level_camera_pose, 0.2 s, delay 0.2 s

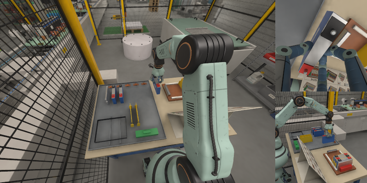R 167 538 552, 13 99 2, 98 -13 14, 17, tips 0 -28 147, 7 9 142, -7 9 142. Base. Camera 705, 0 77 64, 100 0 0
R542635388513599502598487514017t500500500i500500500m500500500 B500500500

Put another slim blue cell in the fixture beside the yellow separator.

R572635392520598502597480514002t500538477i499476491m503476490
